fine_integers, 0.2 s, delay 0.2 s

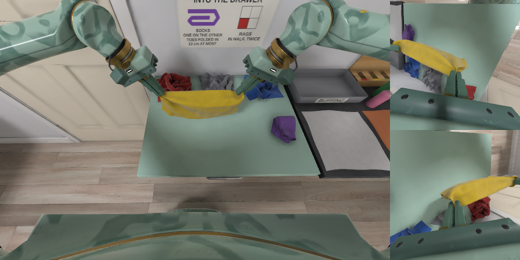R 500 -143 933, 0 44 -90, -8 89 44, 3. L 496 109 936, 1 -47 -88, -1 88 -47, 2. Base. Head 0 60. Camera 169 0 1270, 50 0 -87, 0 -100 0
49961,-14341,93300,-1146,30399,7102,252,49576,10885,93557,-165,30452,-7593,176,0,0,0,-13,10518

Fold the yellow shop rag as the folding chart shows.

50079,-14286,94100,-1186,30322,7457,0,49858,10885,94432,-111,30426,-7813,265,0,14,0,-13,10532
